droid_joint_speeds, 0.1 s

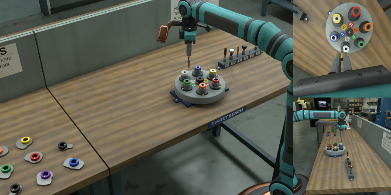R joints -13 2 88 0 89 -47, 662 133 191, 1 -1 -100, -87 50 -1, 8. Base. Camera -675 1038 1102, 72 -37 -59, -47 -88 -3

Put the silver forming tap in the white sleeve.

[-0.06, 0.00, 0.06, 0.00, -0.06, 0.06, 1.00, 0.000, 0.000, 0.00]
